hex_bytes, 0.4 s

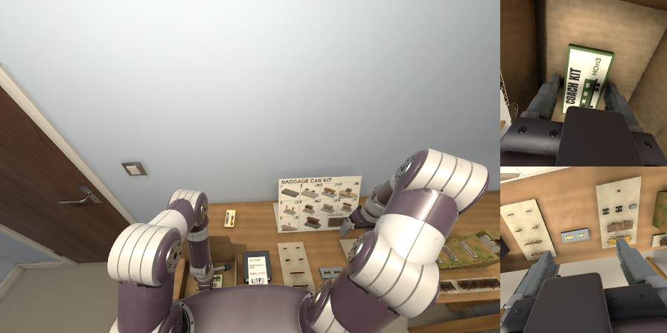R 410 658 321, 0 100 0, 100 0 6, 94. L -174 897 212, -1 100 1, -4 -1 100, 68. Base. Camera 914, 0 69 72, 100 0 0

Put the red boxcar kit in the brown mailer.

8048008018008008000008547EF67C800800800471800800800
